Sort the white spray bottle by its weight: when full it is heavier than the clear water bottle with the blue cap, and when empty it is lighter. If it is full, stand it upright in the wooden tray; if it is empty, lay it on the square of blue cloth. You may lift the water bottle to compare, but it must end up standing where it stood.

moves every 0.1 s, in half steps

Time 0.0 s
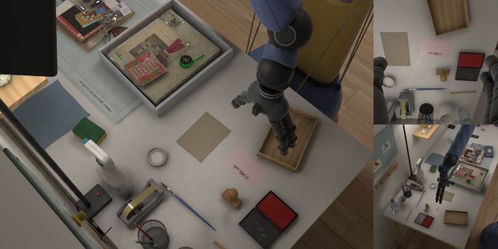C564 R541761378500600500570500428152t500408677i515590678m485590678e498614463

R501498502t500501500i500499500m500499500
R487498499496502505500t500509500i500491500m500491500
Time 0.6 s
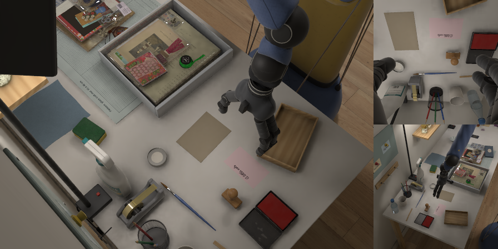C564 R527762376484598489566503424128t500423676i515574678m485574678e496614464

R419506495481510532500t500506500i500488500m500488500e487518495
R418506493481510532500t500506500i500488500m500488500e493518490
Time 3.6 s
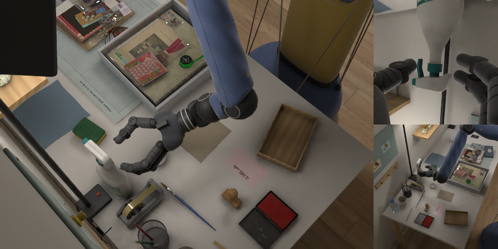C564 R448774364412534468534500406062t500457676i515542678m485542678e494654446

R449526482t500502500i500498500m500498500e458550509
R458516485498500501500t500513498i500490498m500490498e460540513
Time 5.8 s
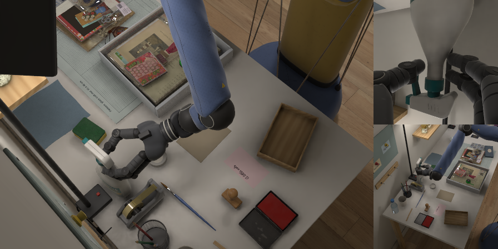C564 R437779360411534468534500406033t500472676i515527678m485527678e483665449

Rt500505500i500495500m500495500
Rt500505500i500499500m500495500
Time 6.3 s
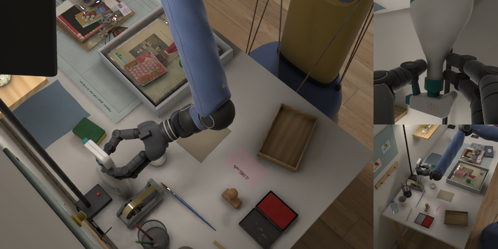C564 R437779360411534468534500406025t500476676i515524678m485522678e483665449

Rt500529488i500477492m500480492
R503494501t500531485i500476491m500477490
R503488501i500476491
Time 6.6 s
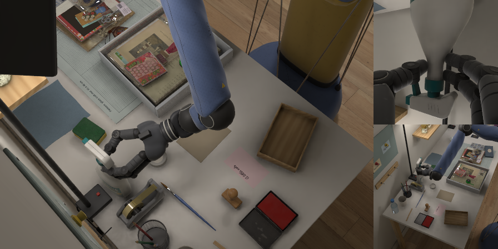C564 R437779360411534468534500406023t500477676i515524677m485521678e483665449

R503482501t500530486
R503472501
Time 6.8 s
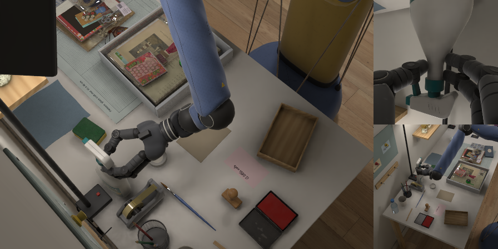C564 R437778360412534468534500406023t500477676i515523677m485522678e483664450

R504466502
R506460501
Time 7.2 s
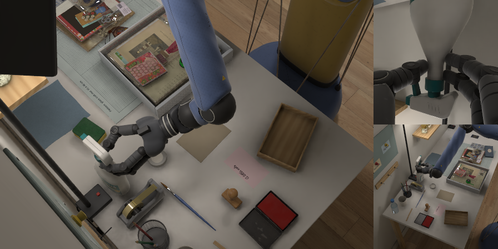C564 R438771360412534468534500406023t500477676i515523677m485522678e482659451

R501474502
R503478501e503492501
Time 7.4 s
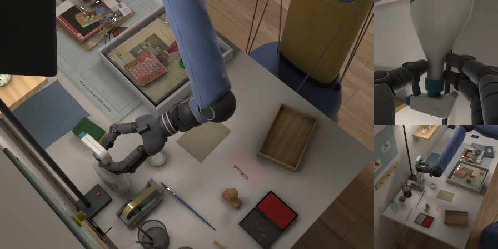C564 R437769360412534468534500406023t500477676i515523677m485522678e482657452

R503484501e505498497
Re502502499
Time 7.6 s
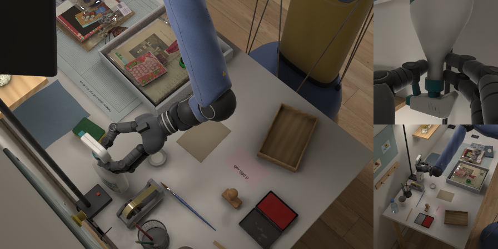C564 R437768360412534468534500406023t500477676i515523677m485522678e482656452

R504492502
hold
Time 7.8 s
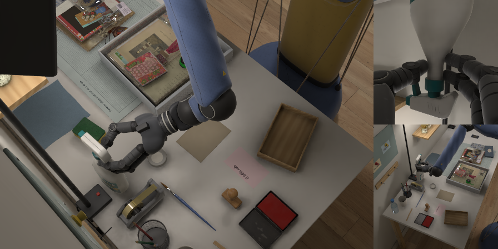C564 R437767360412534468534500406023t500477676i515523677m485522678e482656452

hold
hold
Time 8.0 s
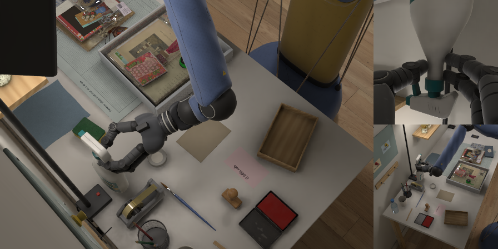C564 R437767360412534468534500406023t500477676i515523677m485522678e482655452

R513484505504492502500
R522470511509482503500
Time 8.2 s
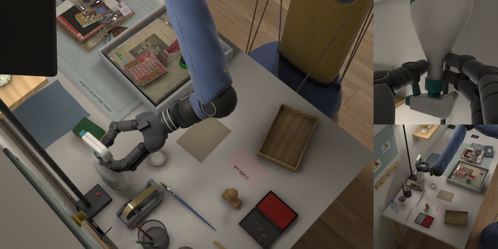C564 R439766361413534465538502407023t500477676i515523678m485522678e482654453

R530458516514474503500
R534456518517468503500e478430542
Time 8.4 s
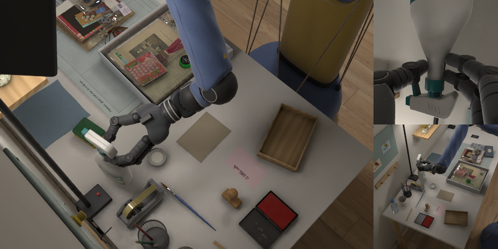C564 R442762362416536458547508412023t500477676i515523678m485522678e480647456

R537456518517466503500e467434551
R538456520518466505500e437458567
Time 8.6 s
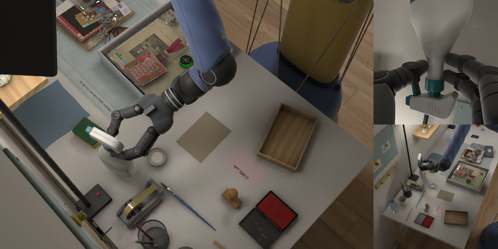C564 R446757364422537450558514420023t500477676i515523678m485522678e477639462

R538456520518466505500e414478583
R536456521517466503500e405488594
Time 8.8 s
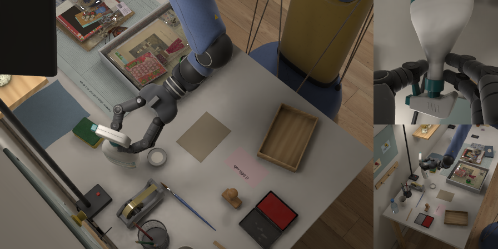C564 R450753366428540443567520429022t500477676i515523678m485522678e469636470

R541458521517466503500e405496599
R548460520517464503500e409502601
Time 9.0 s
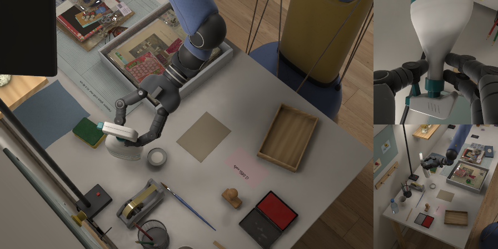C564 R455750368435543437575525439022t500478676i515524678m485522678e459635480

R556464522514462503500
R563470525510462500500
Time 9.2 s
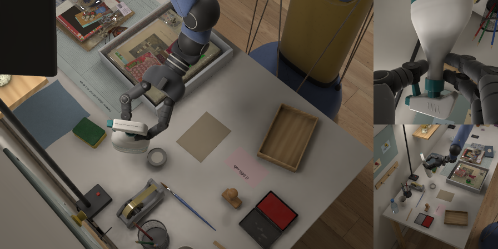C564 R461747371444545431583528451022t500478676i515524678m485522678e452633490

R576476526509462499500
R582482528508460497500e464478575
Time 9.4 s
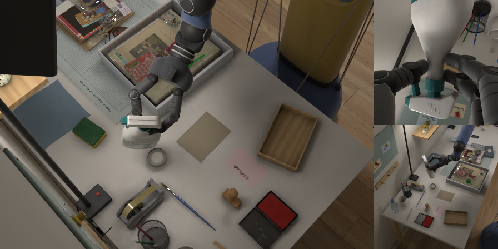C564 R469745374454548425589529464022t500478676i515524678m485522678e448630498

R588490529505460494500e462490575
R591498530503460493500e441532580
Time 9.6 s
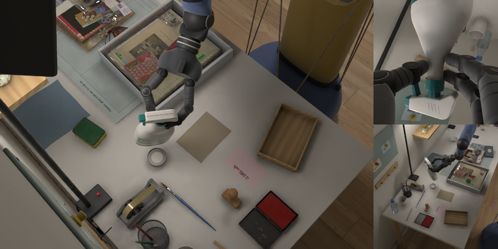C564 R479745377466550421593528477022t500478676i515524678m485522678e445628505

R595504529500460493500e426568580
R598508530498460489500e437570570
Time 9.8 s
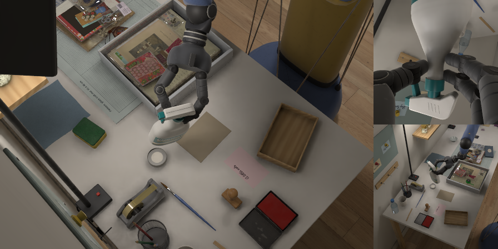C564 R489746380479551417596525491022t500478676i515524678m485522678e438634512

R601510527497460488500e452562554
R605512525497460488500t500528487m500476490e458562545
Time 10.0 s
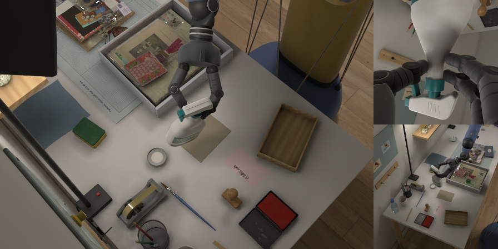C564 R500748383493551414598520504022t500478676i515524678m485522678e434640517

R605512525497460488500e463564538
R601514527497460488500e467566533
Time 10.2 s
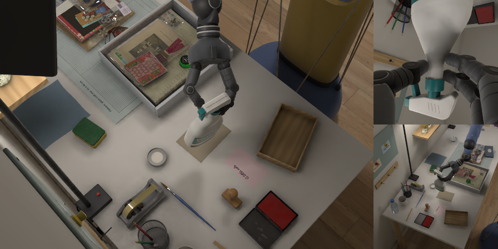C564 R511750386507550414597516517022t500478676i515524678m485522678e430646520

R599514527497460488500e471566525
R597514525497462488500e477566513
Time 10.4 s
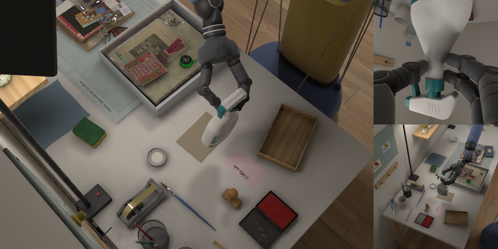C564 R522752389521548415594512531022t500478676i515523678m485522678e428652522

R598514523495462489500e486562500
R600516521494462487500e490558492
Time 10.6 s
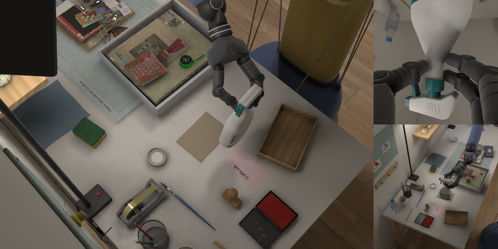C564 R532754392534546418590509543022t500478676i515523678m485522678e426658521

R600516521495460486500
R597516521497462488500
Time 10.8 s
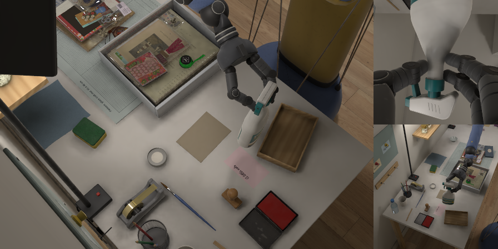C564 R543756394548543423583506555022t500478676i515523678m485522678e426663519

R595516518497462488500e504552471
R592518517497464488500e506550467
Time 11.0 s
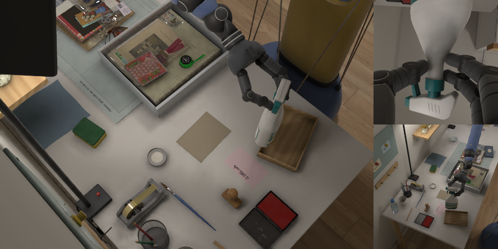C564 R553758396559540430575503566022t500478676i515523678m485522678e426669516

R582526514498468489500e508554465
R570536513496472491500e510556464
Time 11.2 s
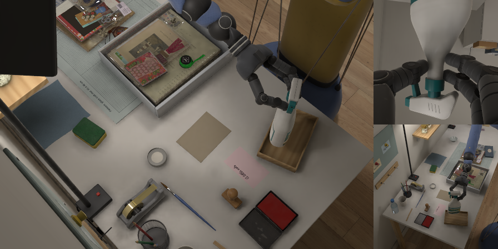C564 R562762398568537437568501574022t500478676i515523678m485522678e427674511

R549544508497480492500e508556470
R532550505499488496500e505556479
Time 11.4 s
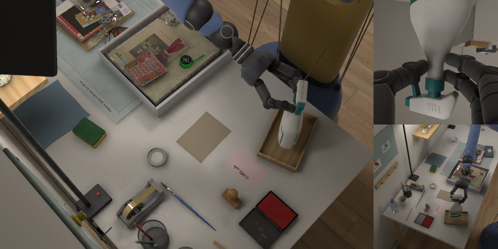C564 R566768398573535441563500578022t500478676i515523678m485522678e429679507

R517548503499494498500e504548488
R509540503e501538494
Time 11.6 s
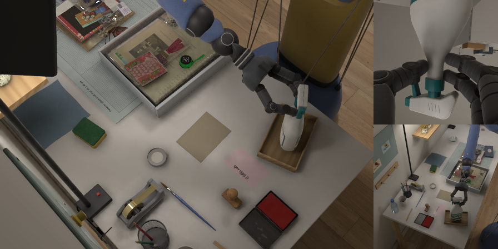C564 R567773399574535442562500579022t500478676i515523678m485522678e429685506

R504530502e501532497
R503522501e499520498
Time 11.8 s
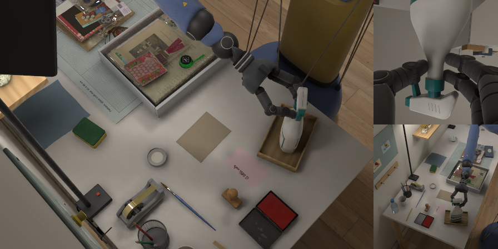C564 R567777399574535442562500579022t500478676i515523678m485522678e430688505

R502508499499500498500e498510501
hold
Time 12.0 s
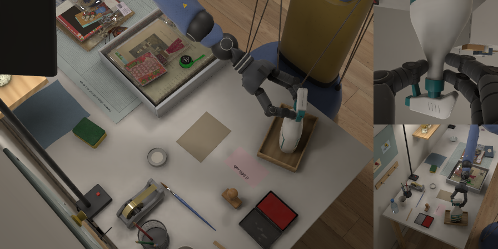C564 R567777399574534442561500579022t500478676i515523678m485522678e430689505

hold
R503506501t500522491i500482494m500481493
Rt500508497i500494498m500493498
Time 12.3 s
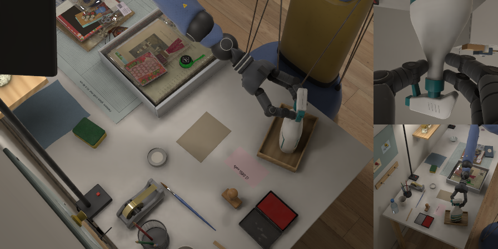C564 R567777399574534442561500579022t500478676i515523678m485522678e430689504

Rt500499500i500501500m500501500
Rt500498500i500502500m500502500
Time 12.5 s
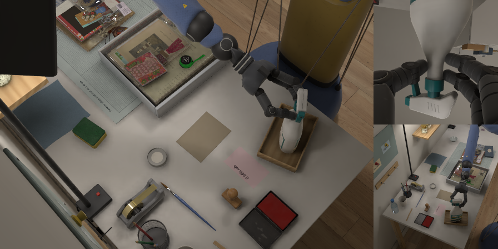C564 R567777398574534442562500579025t500476676i515524678m485522678e430689504

R502504503t500498500i500503500m500503500
Rt500496500i500505500m500505500
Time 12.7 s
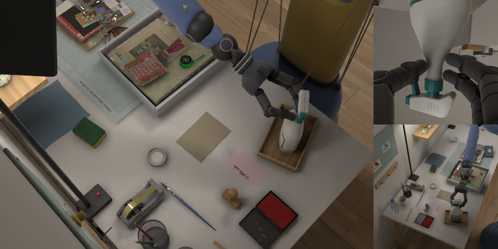C564 R567778399574534442561500579027t500475676i515525678m485524678e430690505

Rt500487500i500512500m500513500
Rt500487500m500512500
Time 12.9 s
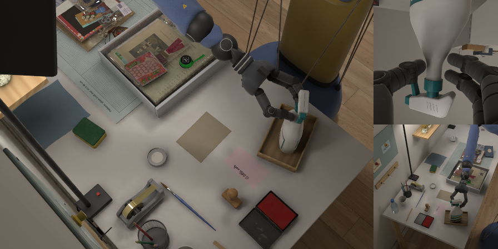C564 R567778399574534442561500579036t500470676i515530678m485528678e430690505

Rm500509500
hold
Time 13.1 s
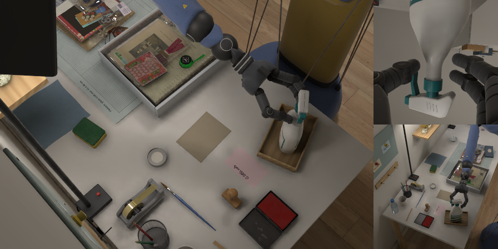C564 R567778399574534442561500579051t500462676i515536678m485536678e430690505

R501498502m500502500
R488490511
